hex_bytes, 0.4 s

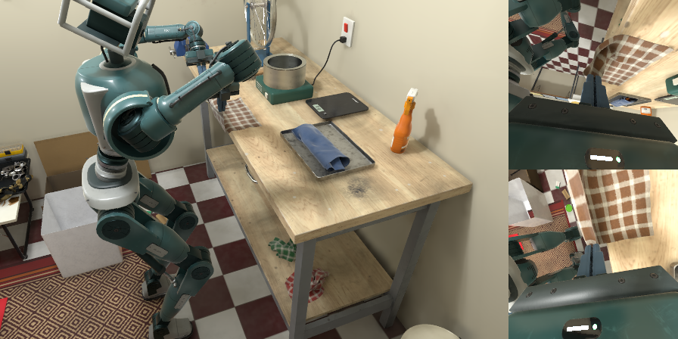R -127 660 1232, -11 95 29, 94 1 33, 2. L -210 651 1440, 18 80 -57, 94 2 34, 2. Base. Camera 1647, -1 61 79, 100 1 0

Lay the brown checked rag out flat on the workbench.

80994A7EF89A7F3830F807F69657E688488C7A0F80800800800
